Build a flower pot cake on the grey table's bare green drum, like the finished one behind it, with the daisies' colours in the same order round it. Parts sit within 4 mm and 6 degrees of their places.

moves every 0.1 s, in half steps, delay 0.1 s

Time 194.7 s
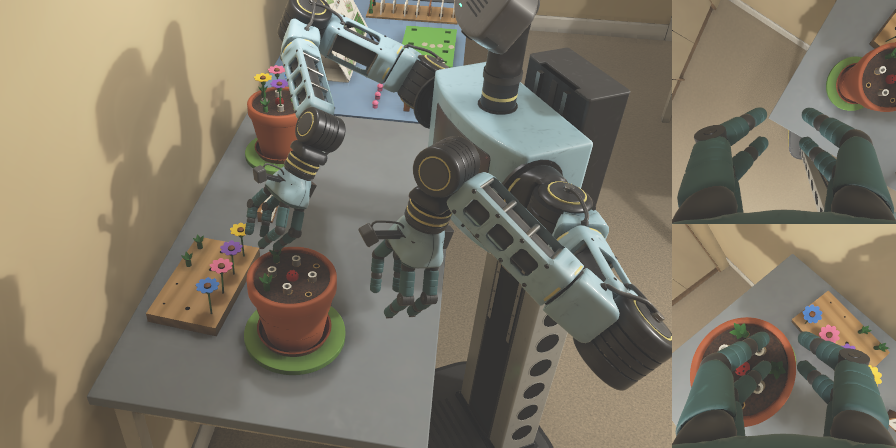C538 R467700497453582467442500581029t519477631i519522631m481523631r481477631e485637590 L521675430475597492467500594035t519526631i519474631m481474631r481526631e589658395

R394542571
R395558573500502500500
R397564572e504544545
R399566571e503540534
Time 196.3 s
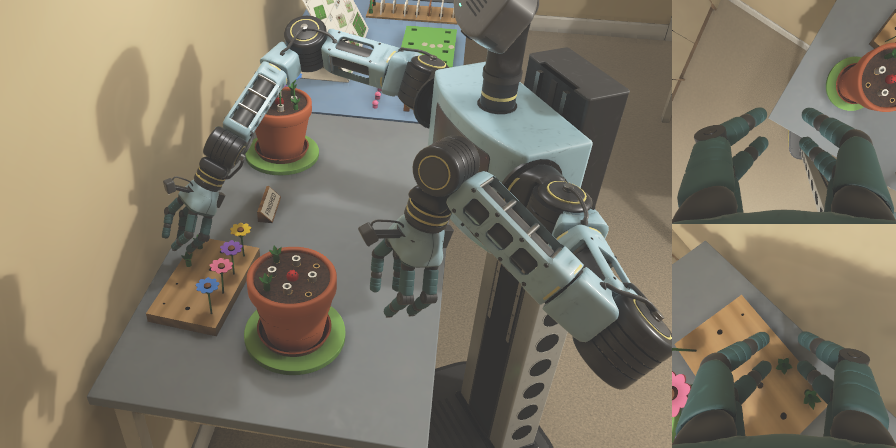C538 R419731529452582467443500582029t519477631i519522631m481523631r481477631e486657606 L521675431475597491467500594035t519526631i519474631m481474631r481526631e589658395

R502540499502500499500
R502552499
R502550499
R502540499
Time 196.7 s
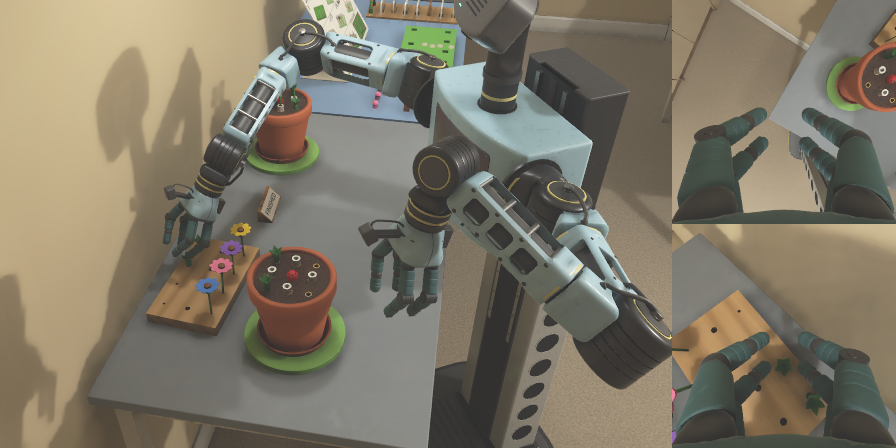C538 R419735529453582467443500582029t519477631i519522631m481523631r481477631e485659604 L521675431475597491467500594035t519526631i519474631m481474631r481526631e589658395

R503528501
R503516501
hold
hold
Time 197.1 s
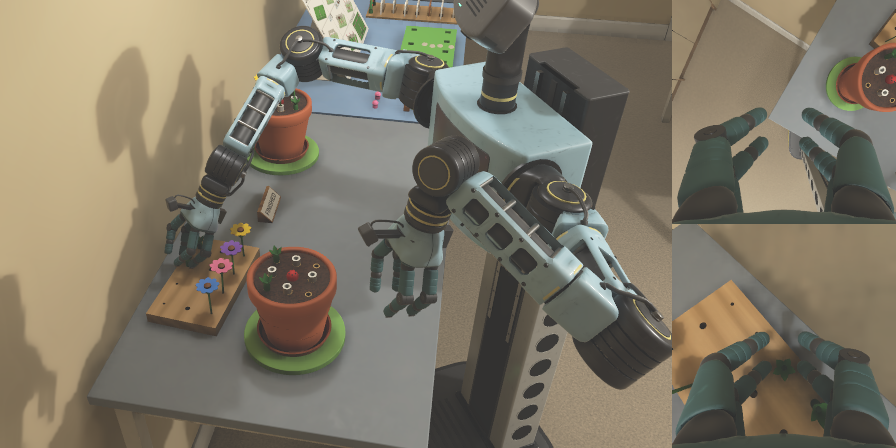C538 R418742529453582468443500582029t519477631i519522631m481523631r481477631e484662603 L521675431475597491467500594035t519526631i519474631m481474631r481526631e589658395

hold
R503502501t500506500i500494500m500494500r500506500
R503504501
Rt500506500i500494500r500506500
R503502501t500506500i500494500m500494500r500506500
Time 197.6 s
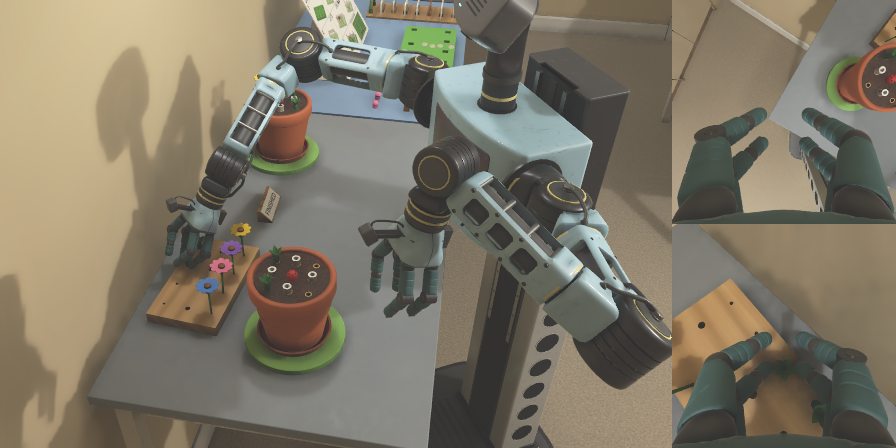C538 R419743529453582468443500582021t519482631i519519631m481519631r481481632e484662602 L521675431475597491467500594035t519526631i519474631m481474631r481526631e589658395

Rt500506500i500494500m500494500r500506500
Rt500506500i500494500m500494500r500506500
Rt500506500i500494500m500494500r500506500
Rt500506500i500494500m500499500r500501500
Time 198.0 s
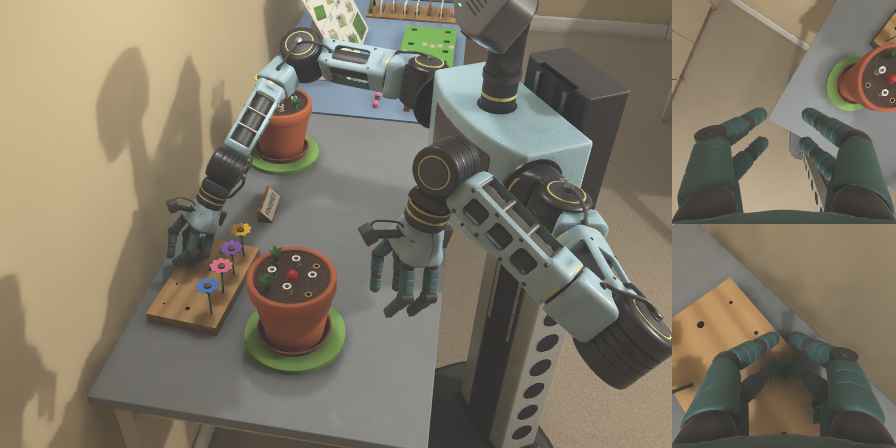C538 R419743529453582468443500582008t519488631i519512631m481513631r481487632e484662602 L521675431475597491467500594035t519526631i519474631m481474631r481526631e589658395

Rt500506499i500494499r500501499
R503498501t500502499i500498499m500496498r500505498
R503490501t500502498i500496497m500492497r500509497
R503478501
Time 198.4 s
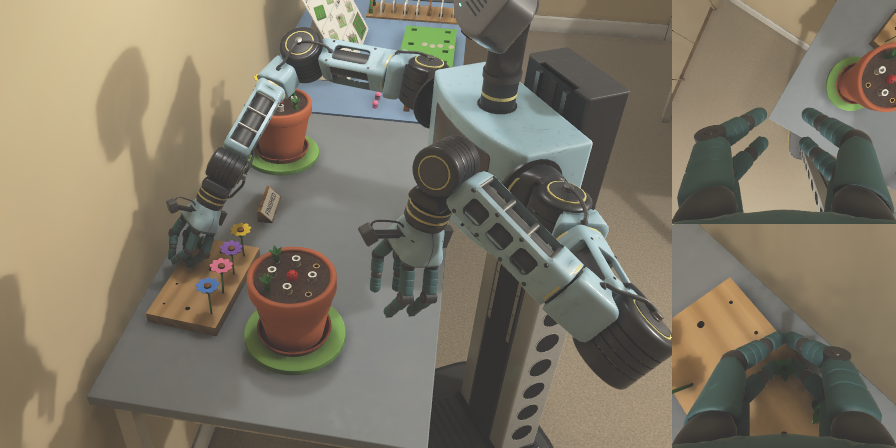C538 R419743529453582468443500582000t519494631i519508631m481513632r481488632e484662602 L521675431475597491467500594035t519526631i519474631m481474631r481526631e589658395

R501468502498502501500i500496498
R501458502
R501436502e507470510
R503412501
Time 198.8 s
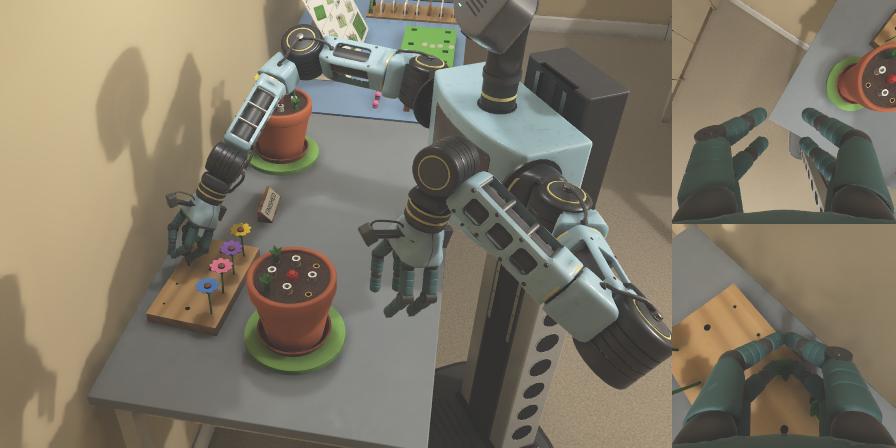C538 R419739529452582468444500583000t519494630i519507630m481513632r481489632e484661604 L521675431475597491467500594035t519526631i519474631m481474631r481526631e589658395

R504386498
R510370493
R526368481
R545374465
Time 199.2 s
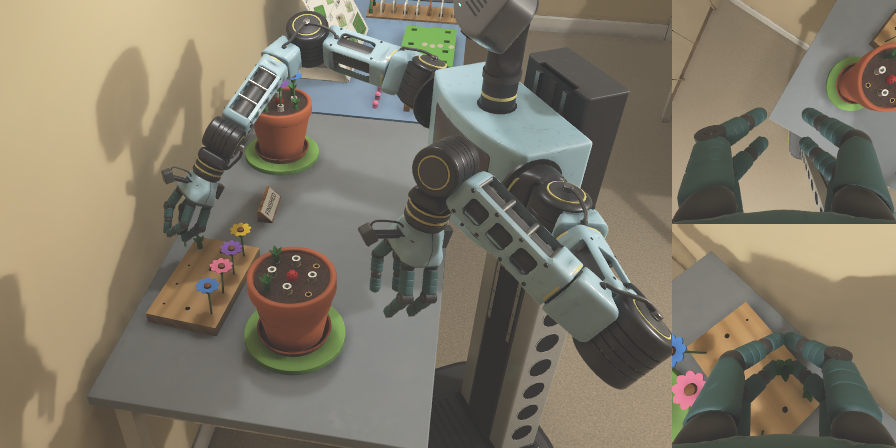C538 R419722529452582468444500583000t519494630i519507630m481513632r481489632e487654607 L521675431475597491467500594035t519526631i519474631m481474631r481526631e589658395

R568394447e508448489
R585414432
R598434422
R606450416
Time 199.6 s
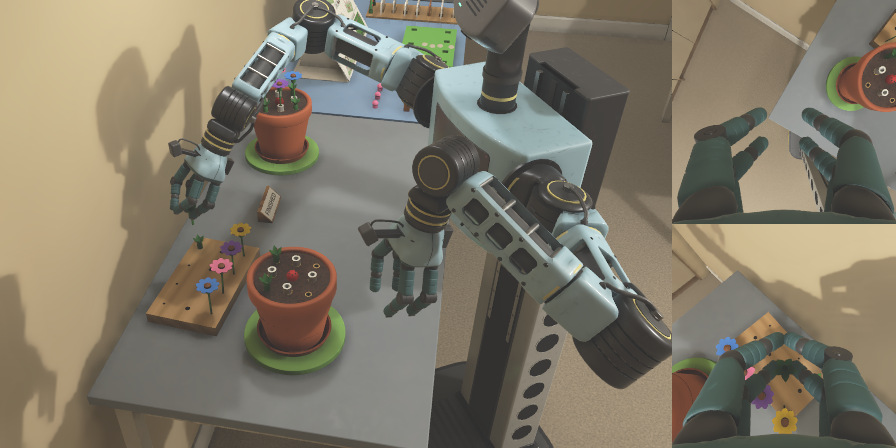C538 R428704521452581467444500583000t519494630i519507630m481513632r481489632e489646607 L521675431475597491467500594035t519526631i519474631m481474631r481526631e589658395

R609458412499498498500
R610464411
R610464411e494456427
R612466410
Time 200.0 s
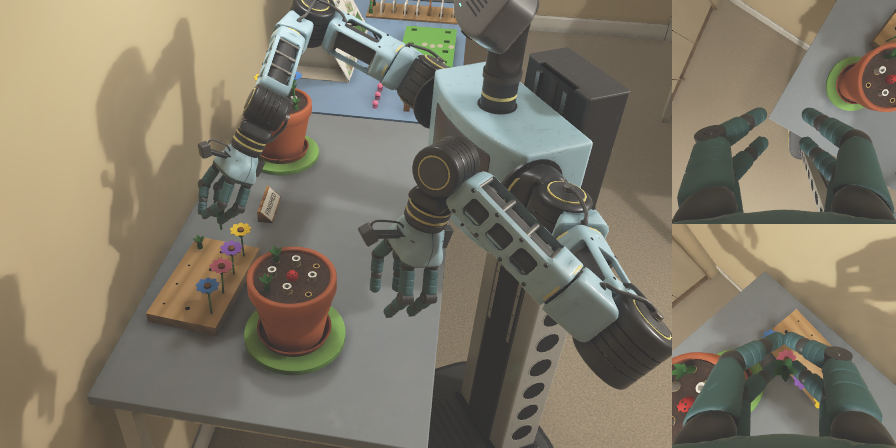C538 R445696507452582467444500583000t519494630i519507630m481513632r481489632e487640599 L521675431475597491467500594035t519526631i519474631m481474631r481526631e589658395

R610466411
R611468413
R611472413
R611484413e516466395
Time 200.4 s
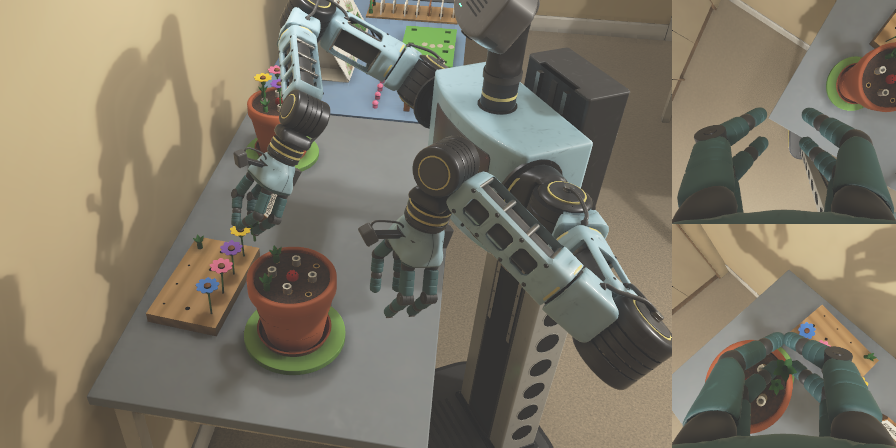C538 R461691493453582467444500583000t519494630i519507630m481513632r481489632e487632585 L521675430475597491467500594035t519526631i519474631m481474631r481526631e589658395

R605512418
R593544426
R568570447
R542582471
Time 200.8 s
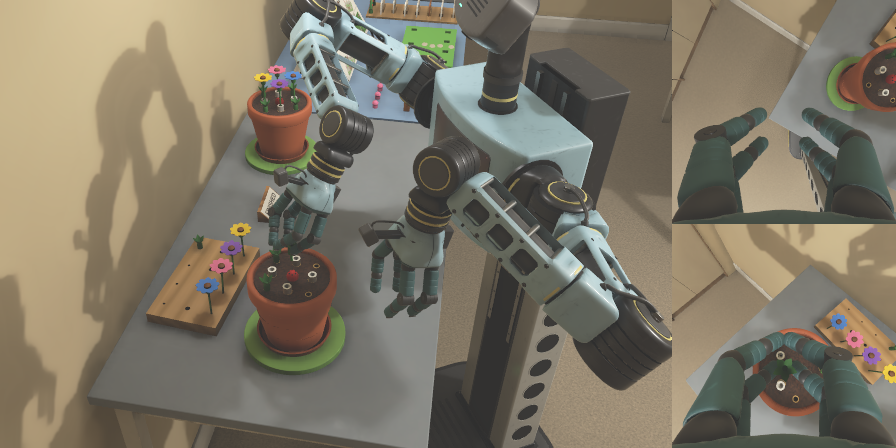C538 R480691477452582468444500583000t519494630i519507630m481513632r481489632e489628567 L521675430475597491467500594035t519526631i519474631m481474631r481526631e588658395

R520562490
R509534500500498500500
hold
hold
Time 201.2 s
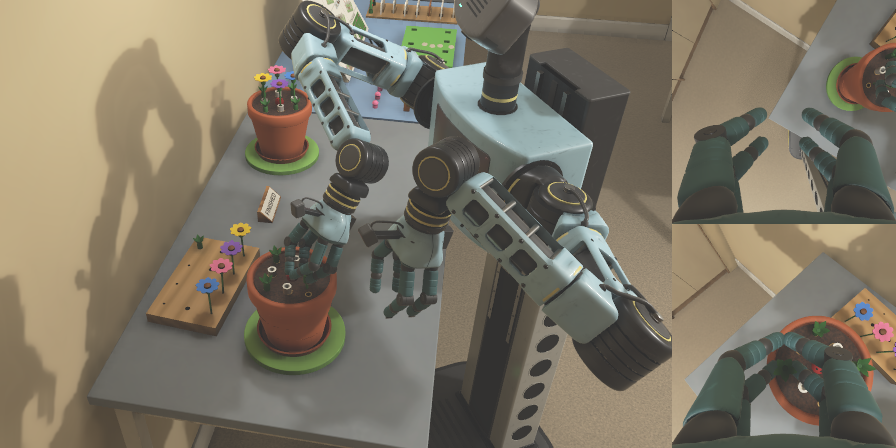C538 R485702473453582467443500582000t519494630i519507630m481513632r481489632e489631559 L521675430475597491467500594035t519526631i519474631m481474631r481526631e588658395

R501500502
hold
hold
hold
R500498504
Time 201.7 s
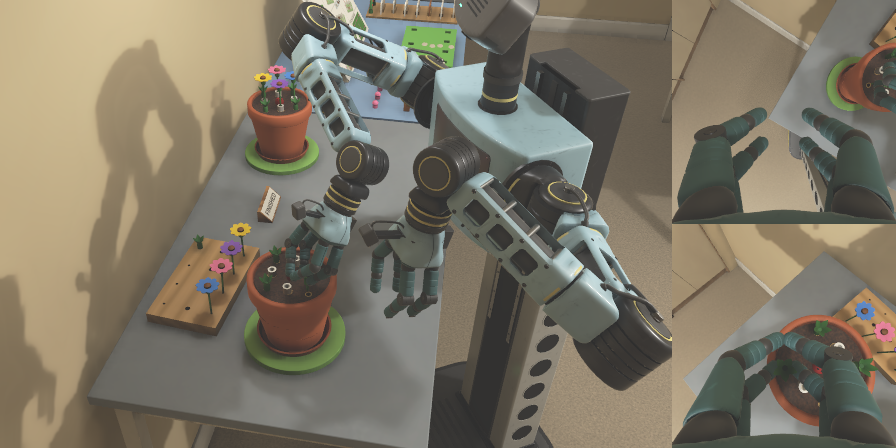C538 R485702473453582467443500582000t519494630i519507630m481513632r481489632e489631559 L521675430475597492467500594035t519526631i519474631m481474631r481526631e588658395

R500498504
hold
hold
R500504504
R503510505
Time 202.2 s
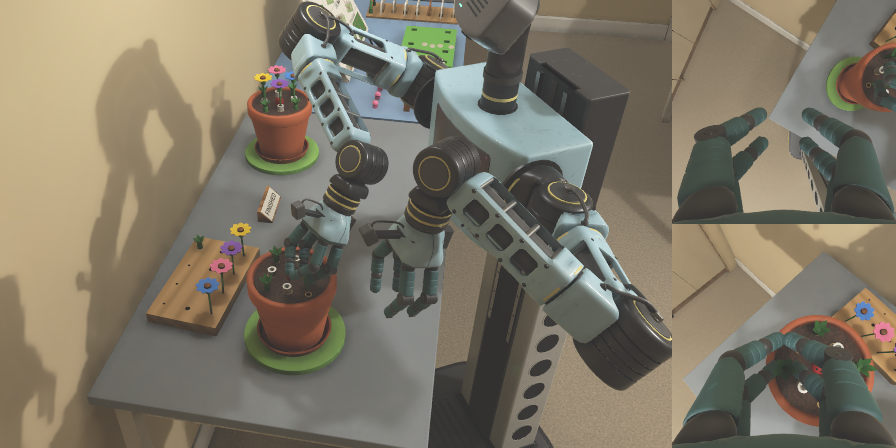C538 R485702473453582467443500582000t519494630i519507630m481513632r481489632e489631559 L521675430475597492467500594035t519526631i519474631m481474631r481526631e588658395

R503516505
R503518505
R502520504
R502520504
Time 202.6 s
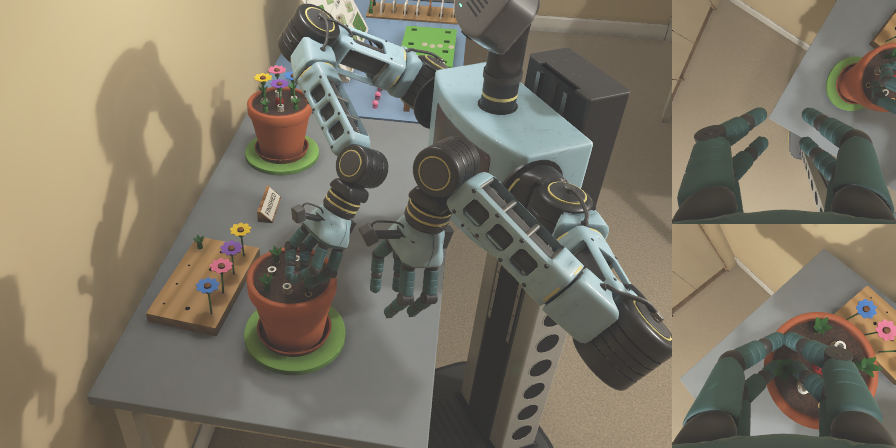C538 R485705473453582467443500582000t519494630i519507630m481513632r481489632e488632559 L521675430475597492467500594035t519526631i519474631m481474631r481526631e588658395

R501520502
R502520504
R502514504
hold
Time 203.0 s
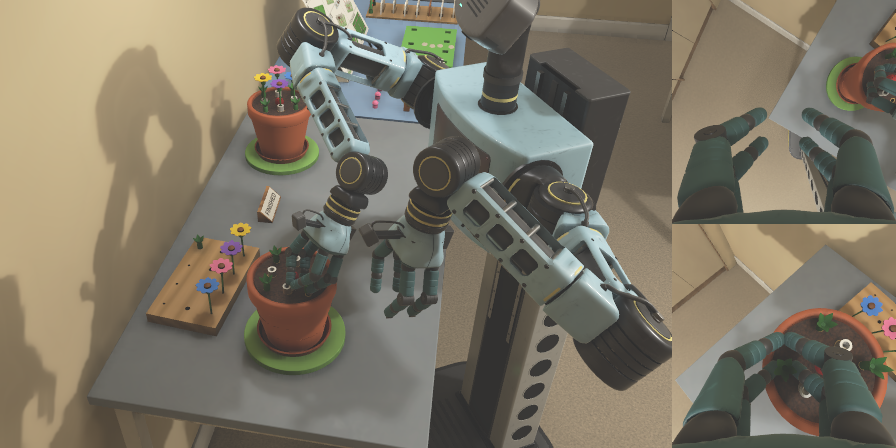C538 R485708473453582467443500582000t519494630i519507630m481512631r481489632e488634558 L521675430475597492467500594035t519526631i519474631m481474631r481526631e588658395

hold
hold
Ri500497499r500507498
Rt500497500i500501500m500497498r500502498
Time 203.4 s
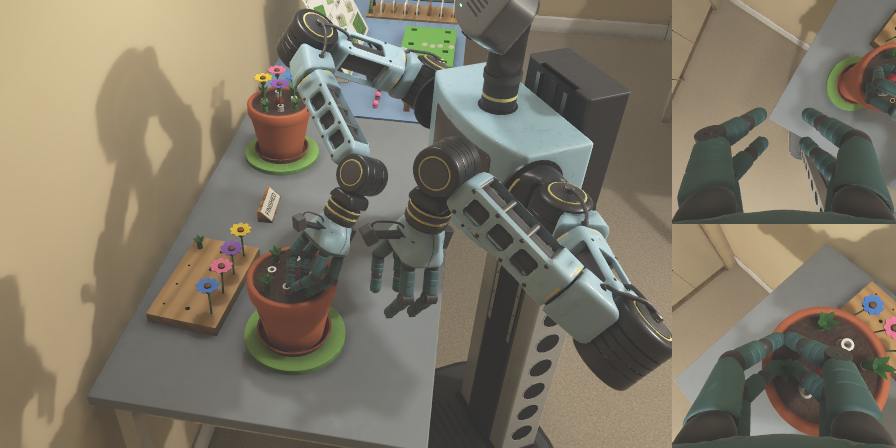C538 R485709473453582467443500582000t519494630i519507630m481512631r481489632e487634558 L521675430475597492467500594035t519526631i519474631m481474631r481526631e588658395

Rt500490501i500509501m500505499r500495499
Rt500485501i500515501m500510500r500490499
Rt500487501i500514501m500510500r500489500
Rt500492500
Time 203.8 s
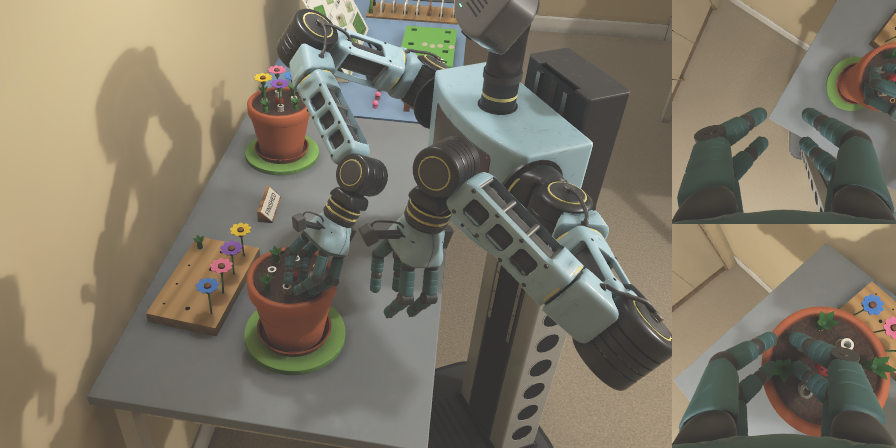C538 R485709473453582467443500582018t519483631i519516631m481518631r481483631e487634558 L521675430475597492467500594035t519526631i519474631m481474631r481526631e588658395

Rr500496500
Rm500501500
R501496502
R501480502
R499458503e508480512
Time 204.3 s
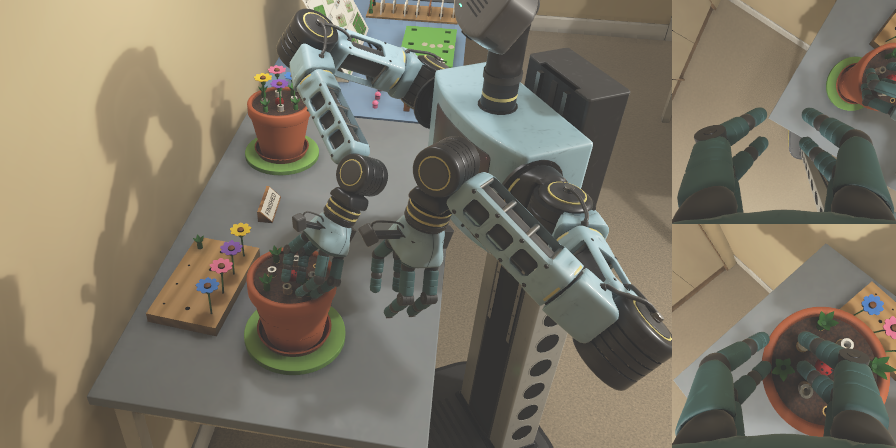C538 R485709473453582467443500582029t519477631i519522631m481523631r481477631e487634558 L521675430475597492467500594035t519526631i519474631m481474631r481526631e588658395

R493428508e510468526
R480408514
R451416532
R420440550
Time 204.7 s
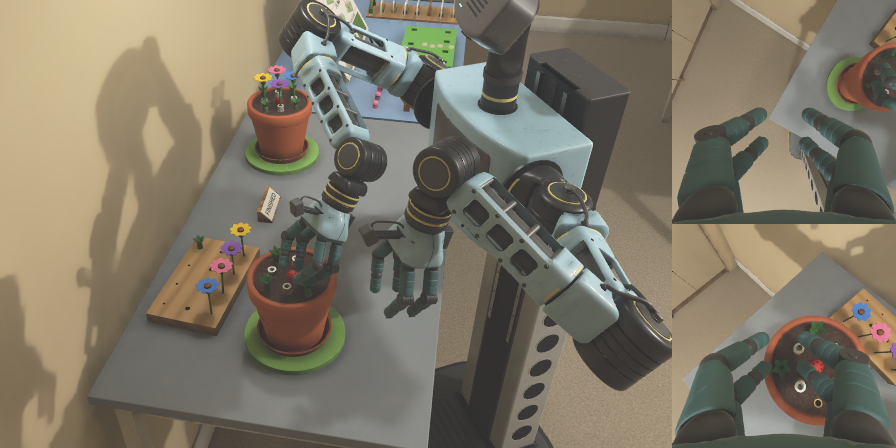C538 R484699474453582467443500582029t519477631i519523631m481523631r481477631e489630562 L521675430475597492467500594035t519526631i519474631m481474631r481526631e589658395

R395480564
R384514572
R384538576
R388550581e486540578
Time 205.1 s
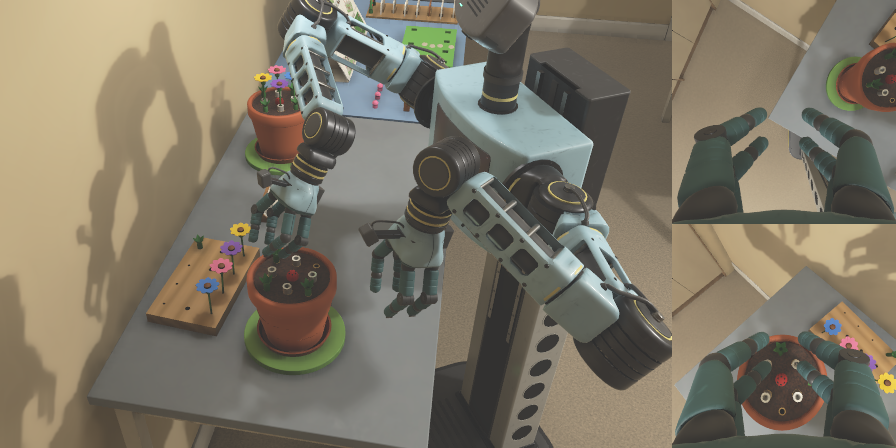C538 R469693483453582467443500582029t519477631i519523631m481523631r481477631e487631575 L521675430475597492467500594035t519526631i519474631m481474631r481526631e589658395

R395554586e491540578
R400556593e497538577
R406556599
R411556605
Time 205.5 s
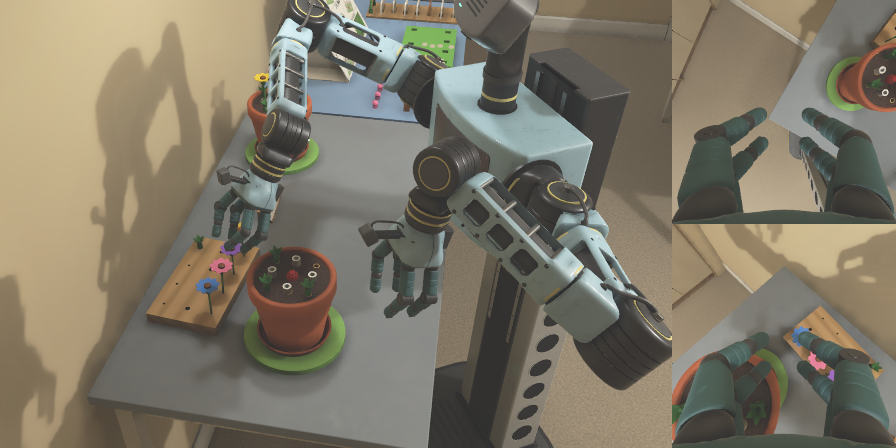C538 R453701494453582467443500582029t519477631i519523631m481523631r481477631e485638589 L521675430475597492467500594035t519526631i519474631m481474631r481526631e589658395

R418556611
R427556615
R433556619
R438556621
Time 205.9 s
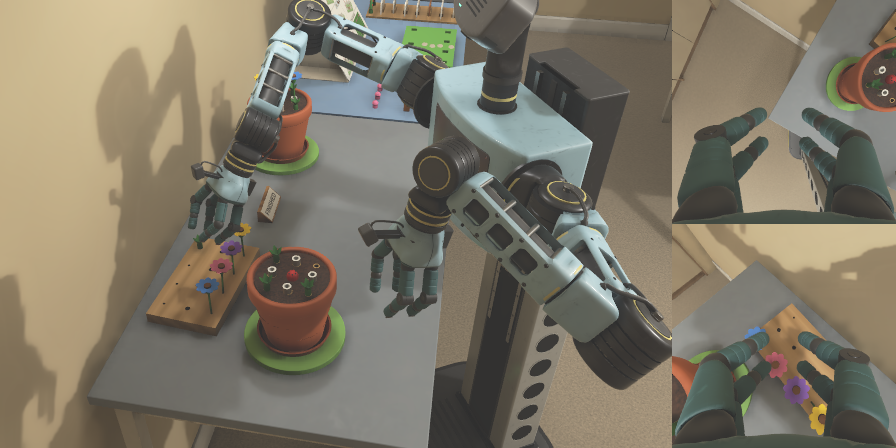C538 R437711514453582467443501582029t519477631i519523631m481523631r481477631e487646602 L521675430475597492467500594035t519526631i519474631m481474631r481526631e589658395

R444560623
R447564616
R457570600e520548541
R468570576e515550531
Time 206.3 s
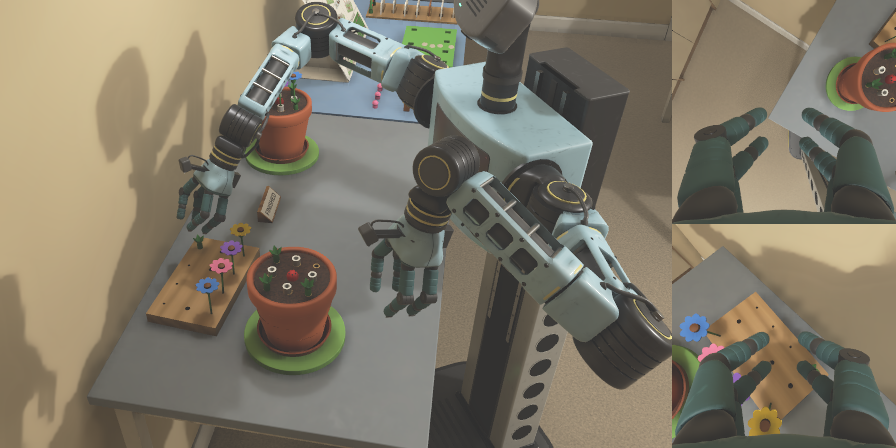C538 R427721534453582467443501582029t519477631i519523631m481523631r481477631e491653614 L521675431475597492467500594035t519526631i519474631m481474631r481526631e589658395

R482552546
R492528524
hold
hold
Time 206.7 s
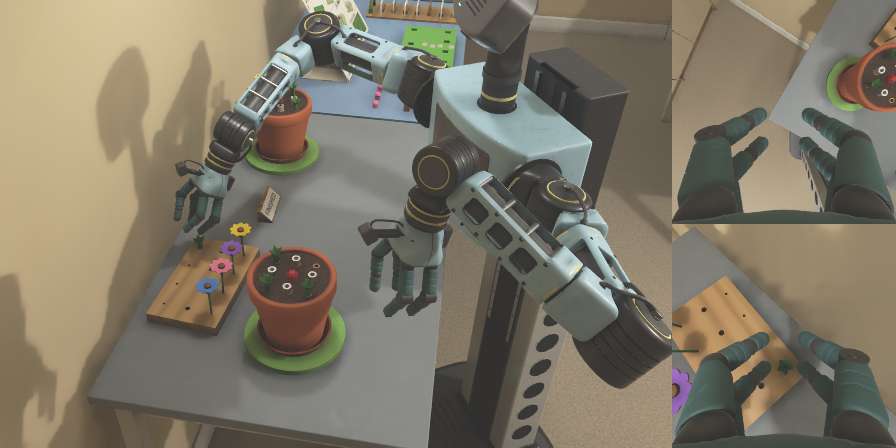C538 R422731544453582467443500582029t519477631i519523631m481523631r481477631e493660618 L521674431475597491467500594035t519526631i519474631m481474631r481526631e589658395

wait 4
R504498498
R505498497
hold
R502498499
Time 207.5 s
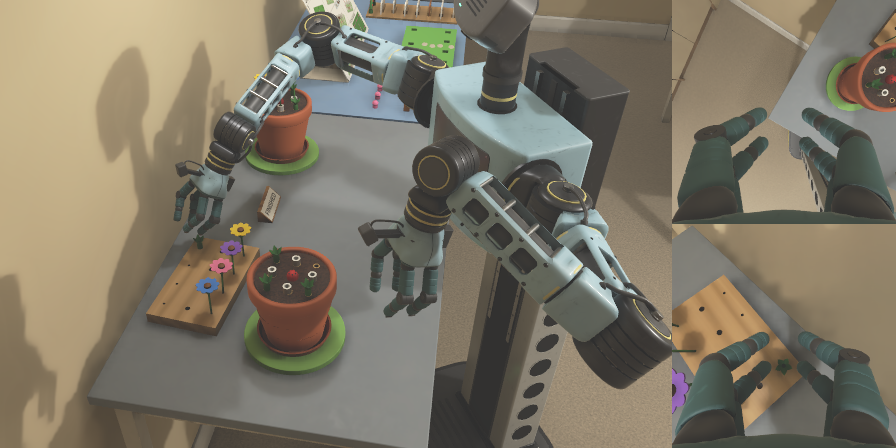C538 R422731544453582467443500582029t519477631i519523631m481523631r481477631e493660618 L521675431475597491467500594035t519526631i519474631m481474631r481526631e589658395

hold
hold
hold
R503520501
R504542500
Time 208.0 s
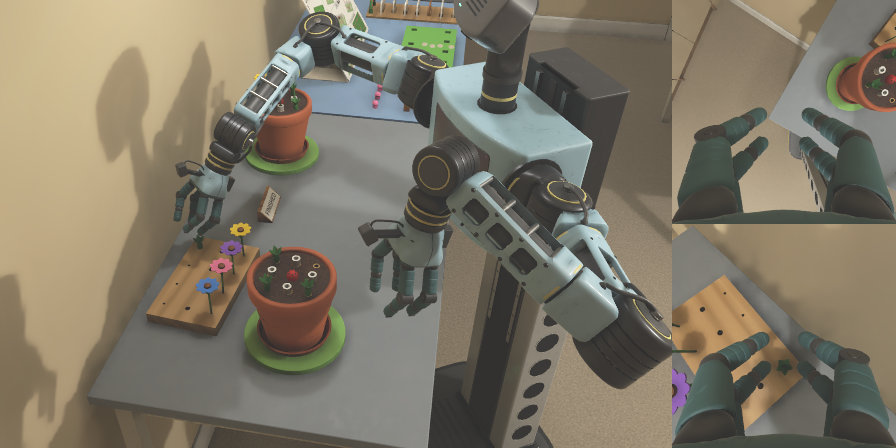C538 R422731543453582467443500582029t519477631i519523631m481523631r481477631e493660618 L521675431475597491467500594035t519526631i519474631m481474631r481526631e589658395

R504554500500502500500
R503552501
R503540501
R503528501
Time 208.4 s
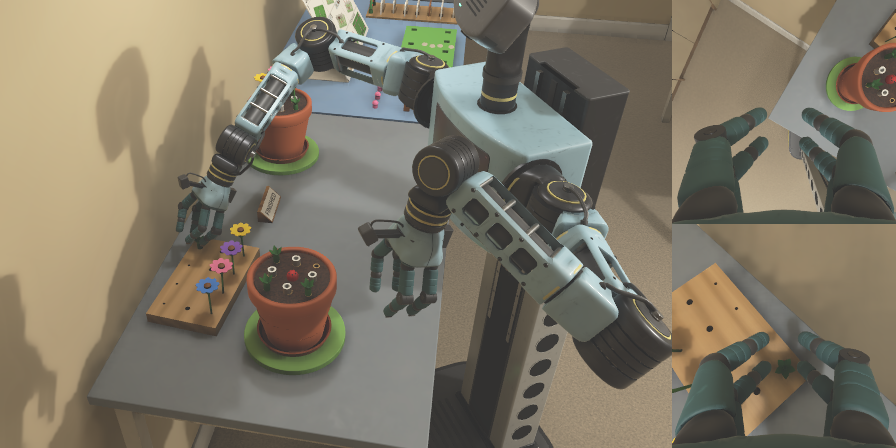C538 R422739543453582468444500583029t519477631i519523631m481523631r481477631e492662616 L521675431475597491467500594035t519526631i519474631m481474631r481526631e589658395

R503516501
hold
hold
hold
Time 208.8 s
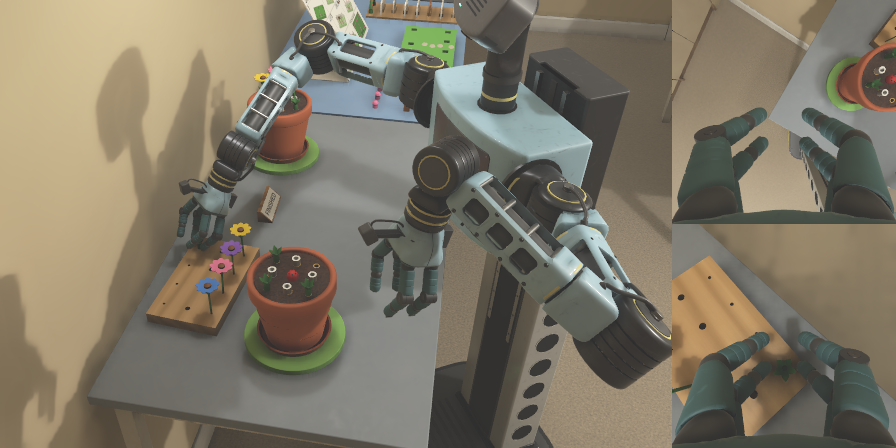C538 R422742543453582468444500583029t519477631i519523631m481523631r481477631e491663616 L521675431475597491467500594035t519526631i519474631m481474631r481526631e589658395

hold
R503502501t500505500i500494500m500495500r500505500
R503504501500498500500
Rt500505500i500494500m500495500r500505500
Rt500505500i500494500m500495500r500505500
Rt500505500i500494500m500495500r500505500
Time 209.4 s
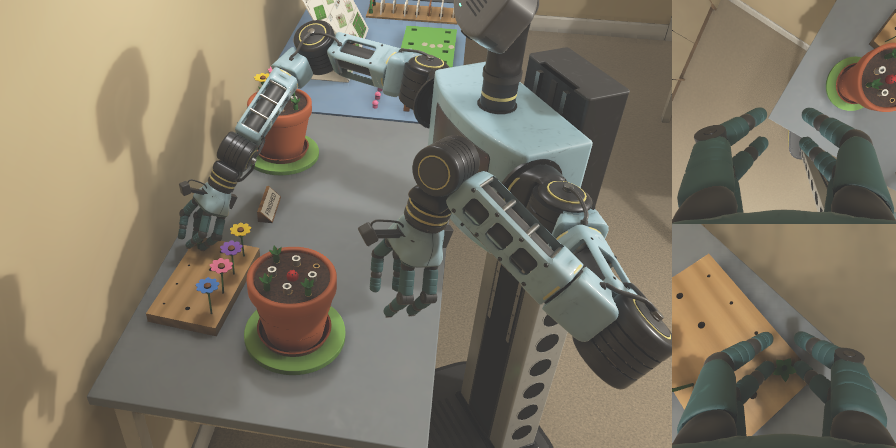C538 R423743543453582467443500582020t519482631i519517631m481518631r481482631e491664615 L521675431475597491467500594035t519526631i519474631m481474631r481526631e589658395

Rt500505500i500494500m500495500r500505500
Rt500505500i500494500m500495500r500505500
Rt500505500i500494500m500495500r500505500
Rt500505500i500494500m500495500r500505500
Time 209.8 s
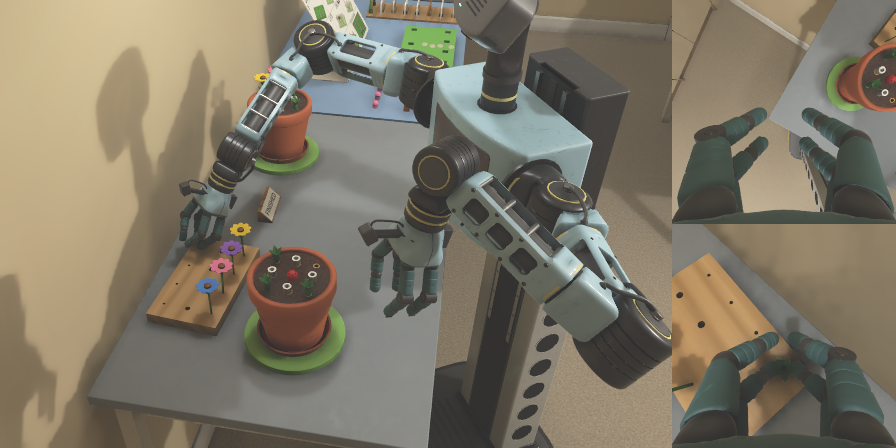C538 R423743543453582467443500582007t519488631i519511631m481513631r481487631e491664615 L521675431475597491467500594035t519526631i519474631m481474631r481526631e589658395

Rt500505500i500495500m500500499r500500499
R503490501t500505500m500500499r500500499
R503480501t500502498i500495497m500493497r500507497
R502468499
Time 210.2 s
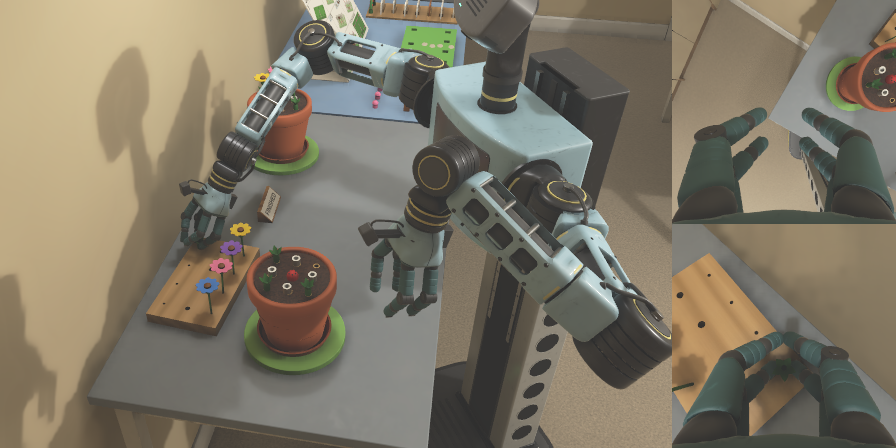C538 R423743543453582467443500582000t519493632i519507632m481513631r481487631e491664616 L521675431475597491467500594035t519526631i519474631m481474631r481526631e589658395

R502458499t500503498i500493497m500491498r500509498
R505434497t500503499
R512412492500502500500i500495498
R526394481501504502500e512468512
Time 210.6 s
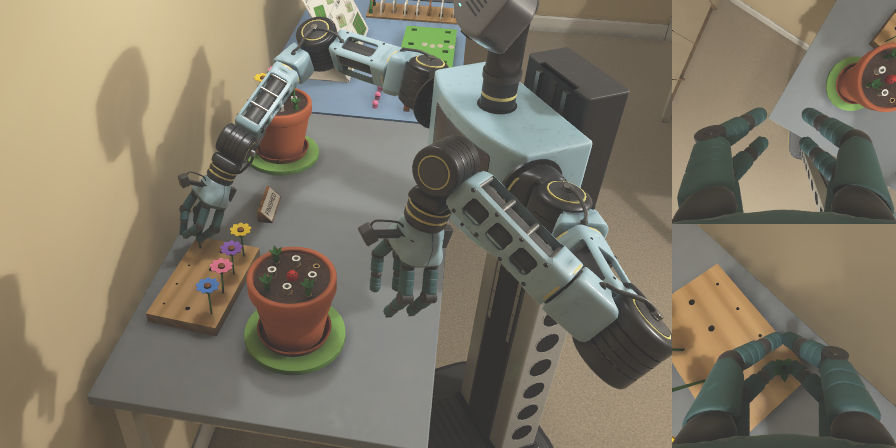C538 R423736543453582467443500582000t519493631i519505631m481512632r481488632e493662617 L521675431475597491467500594035t519526631i519474631m481474631r481526631e589658395

R546388467e510464506
R567394450500506500500e504464498
R583406438500506500500e498466492
R595422430500506500500e491466482
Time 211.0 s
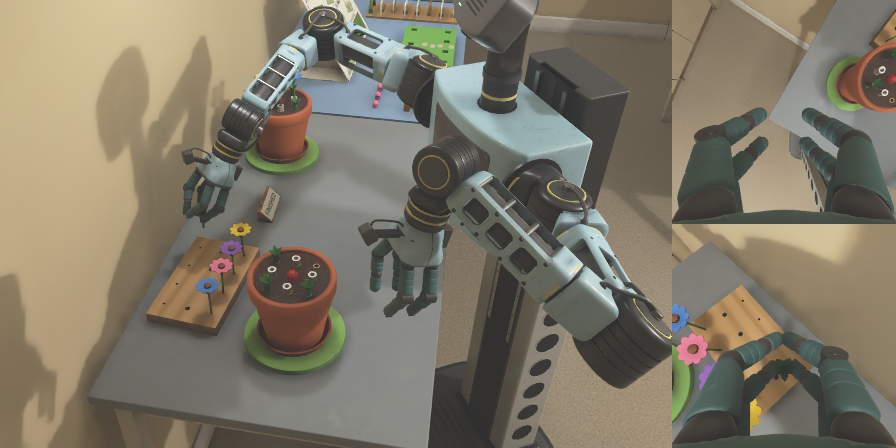C538 R429719539452582468445500583000t519492631i519505631m481512632r481488632e495656619 L521674431475597491467500594035t519526631i519474631m481474631r481526631e589658395

R601434425500506500500e484462468
R607442422500508500500i500496498
R608444421499508498500t500502499
R610444420501508497500
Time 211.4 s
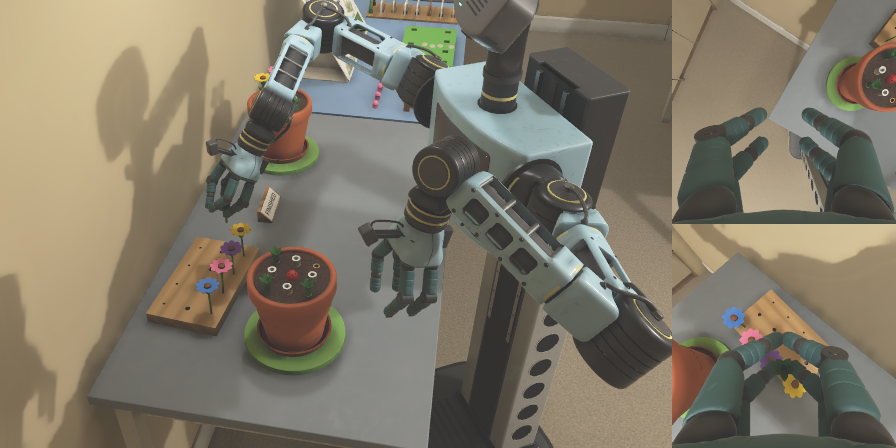C538 R444707526450581470448499586000t519493631i519505631m481512632r481488632e493651615 L521675431475597491467500594035t519526631i519474631m481474631r481526631e589658395

R610444420499508498500
R610446420500508500500
R609446418500506500500e482438402
R609452418500506500500e488436392
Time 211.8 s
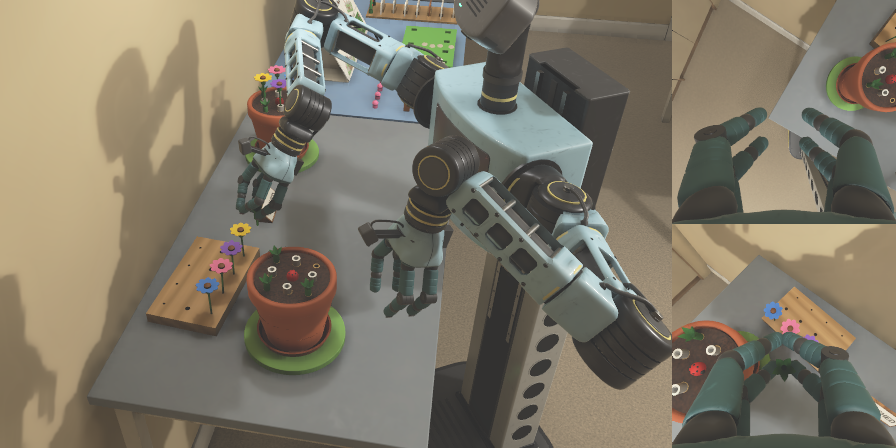C538 R462698513449582473453500588000t519492631i519505631m481512632r481488632e488643604 L521675431475597491467500594035t519526631i519474631m481474631r481526631e588658395

R610460420500506500500
R608490424499506498500
R598524431499504498500
R571558450
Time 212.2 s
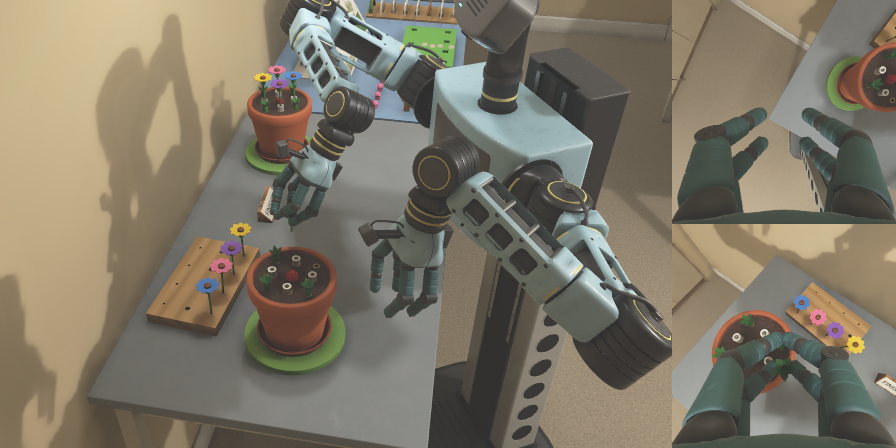C538 R480691499448582475456499590000t519492631i519505631m481512632r481488632e487633585 L521675430475597491467500594035t519526631i519474631m481474631r481526631e588658395

R543574470499502498500
R519560489
R508534498t500502499
R504512503
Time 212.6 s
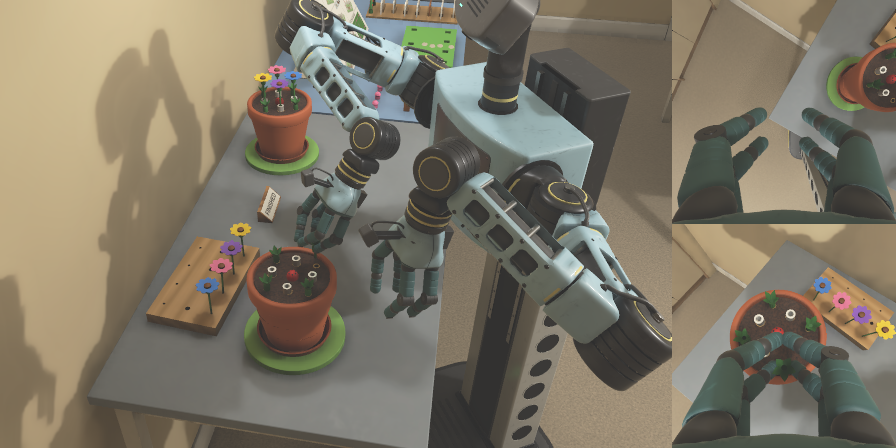C538 R489701492448582476458499591000t519492631i519505631m481512632r481488632e485634571 L521675430475597491467500594035t519526631i519474631m481474631r481526631e588658395

hold
Ri500497498
hold
hold
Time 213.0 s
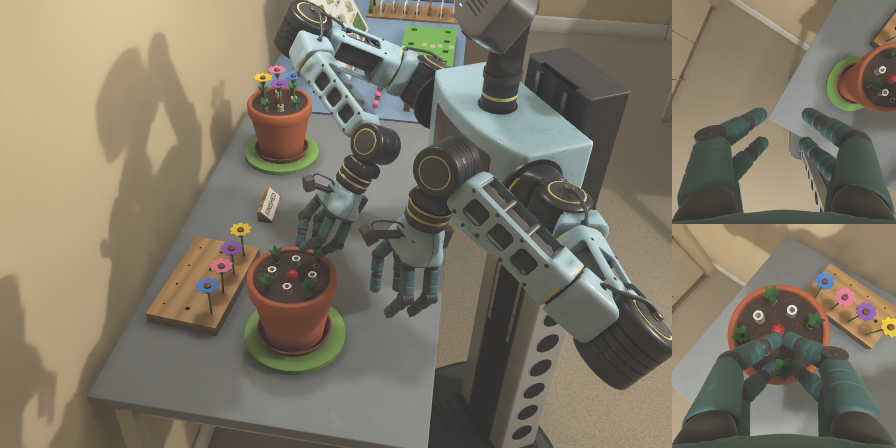C538 R489703492448582476457500591000t519492630i519505631m481512632r481488632e485635571 L521675430475597492467500594035t519526631i519474631m481474631r481526631e589658395

hold
R500500504
hold
R500500504
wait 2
R502500504
R502504504499500503500
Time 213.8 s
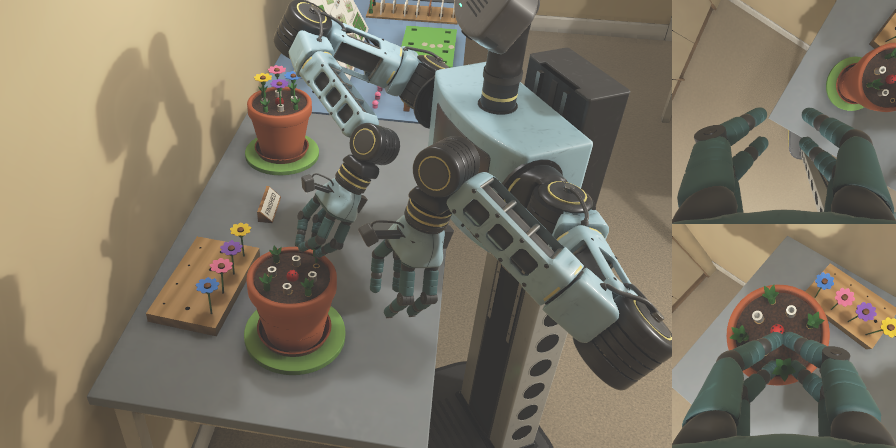C538 R489703492448582476457500590000t519492630i519505630m481512632r481488632e485635571 L521675430475597492467500594035t519526631i519474631m481474631r481526631e589658395

R502510504
R501516502
R501520502
R501522502e498504492
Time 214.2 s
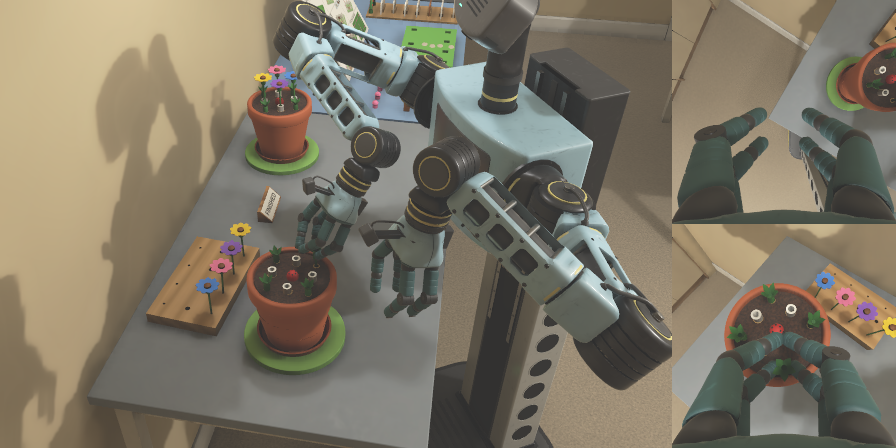C538 R489705493447582476458500591000t519492630i519505630m481512632r481488632e485635571 L521675430475597492467500594035t519526631i519474631m481474631r481526631e589658395

R502522504
R502520504
hold
hold
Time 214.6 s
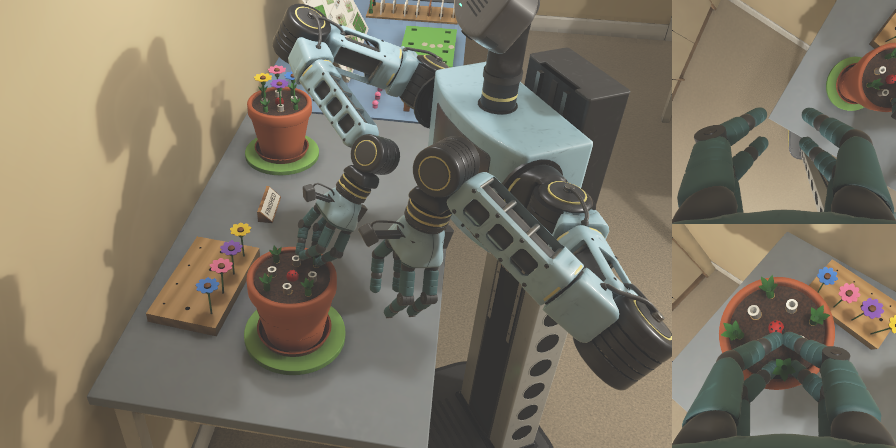C538 R489708492447581476457500591000t519492630i519505630m481512632r481488632e484636569 L521675430475597492467500594035t519526631i519474631m481474631r481526631e589658395

hold
hold
R502500504
hold
Rt500498500i500500499m500496498r500504498
